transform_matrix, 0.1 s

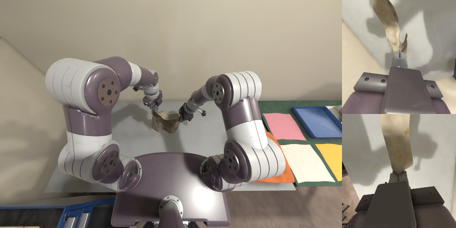R 381 -65 1038, 1 31 -95, 100 1 1, 6. L 389 90 1148, 2 0 -100, -83 56 -2, 2. Base. Head 0 57. Camera 12 0 1682, 54 0 -84, 0 -100 0
right matrix: -0.014 1.000 0.007 0.381 0.951 0.011 0.308 -0.065 0.308 0.011 -0.951 1.038; gripper: 0.006
left matrix: -0.562 -0.827 0.022 0.389 -0.827 0.562 0.001 0.090 -0.013 -0.018 -1.000 1.148; gripper: 0.002
base: 0.000 0.000 0.000
head: 0.000 1.000

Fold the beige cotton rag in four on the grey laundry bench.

right matrix: -0.015 1.000 0.015 0.378 0.964 0.011 0.267 -0.070 0.267 0.019 -0.964 1.043; gripper: 0.005
left matrix: -0.659 -0.752 0.030 0.386 -0.752 0.659 0.007 0.093 -0.025 -0.018 -1.000 1.143; gripper: 0.004
